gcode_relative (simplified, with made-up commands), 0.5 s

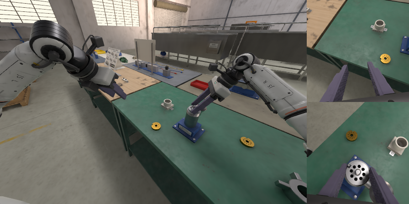R 614 -35 167, 0 48 -87, 100 1 0, 57. L 467 300 260, 59 0 -81, 0 -100 0, 49. Camera 153 29 488, 78 27 -57, 32 -95 0

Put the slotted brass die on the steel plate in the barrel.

T1 G91 G1 X-0.4 Y-0.1 Z0.7 A-0.3 B0.0 C0.0 S80.8
T2 G91 G1 X-0.1 Y-0.3 Z0.2 A0.0 B0.0 C0.0 S82.0
